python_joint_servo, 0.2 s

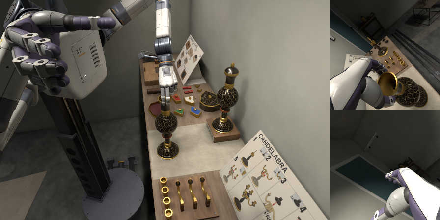R joints 66 69 -16 128 21 -99 136, 492 -453 801, 100 -1 2, -1 -100 -1, 96, tips 15 -12 123, 21 106 124, 4 106 125, -13 107 122, -28 104 102. L joints 125 33 -139 125 88 -16 19, 427 56 356, 0 0 -100, -37 93 0, 60, tips 15 -10 124, 24 -85 126, 6 -85 125, -10 -42 57, -21 -41 52. Torso joints 885. Base. Camera 665 -672 884, -25 75 -62, 96 28 -5
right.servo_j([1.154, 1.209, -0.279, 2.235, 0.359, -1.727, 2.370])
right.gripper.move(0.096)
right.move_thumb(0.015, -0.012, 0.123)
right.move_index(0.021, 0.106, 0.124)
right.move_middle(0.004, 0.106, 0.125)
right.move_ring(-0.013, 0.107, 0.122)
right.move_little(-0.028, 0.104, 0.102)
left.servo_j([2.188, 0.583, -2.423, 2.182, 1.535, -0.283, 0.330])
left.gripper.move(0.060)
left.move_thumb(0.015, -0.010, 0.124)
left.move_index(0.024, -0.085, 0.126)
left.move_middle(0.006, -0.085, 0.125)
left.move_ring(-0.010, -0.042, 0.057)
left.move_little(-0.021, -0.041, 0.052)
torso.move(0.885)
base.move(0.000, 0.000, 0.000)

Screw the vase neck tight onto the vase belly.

right.servo_j([1.163, 1.202, -0.286, 2.233, 0.355, -1.731, 2.366])
left.servo_j([2.042, 0.679, -2.254, 2.112, 1.872, -0.438, -0.232])
left.gripper.move(0.045)
left.move_thumb(0.015, -0.024, 0.123)
left.move_index(0.023, -0.079, 0.126)
left.move_middle(0.006, -0.077, 0.124)
left.move_ring(-0.010, -0.043, 0.056)
left.move_little(-0.021, -0.041, 0.051)
